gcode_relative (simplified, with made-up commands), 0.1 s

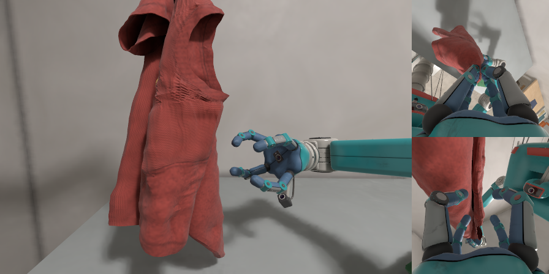R 466 -47 237, -54 84 7, -56 -43 71, 55, tips 0 -34 123, 34 0 123, 0 34 123, -34 0 123. L 463 64 513, 39 -13 -91, 91 18 37, 1, tips 0 6 124, 7 0 128, 0 -8 125, -9 0 125. Base. Head 3 8. Camera 169 5 317, 99 5 -14, 5 -100 0

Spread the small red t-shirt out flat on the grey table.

T1 G91 G1 X0.8 Y2.0 Z-0.4 A0.4 B0.1 C0.8 S55.7
T2 G91 G1 X-0.2 Y-0.1 Z-0.8 A0.0 B0.0 C-0.7 S0.0
